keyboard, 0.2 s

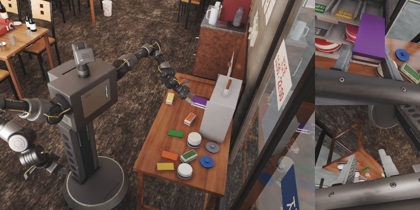R -380 1021 685, 25 90 36, -82 0 57, 46. L 339 1141 1368, 82 47 -32, -37 0 -93, 54. Base. Camera 1411, 4 66 75, 100 -7 0

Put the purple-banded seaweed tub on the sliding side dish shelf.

L> d28 f1 s11 x10
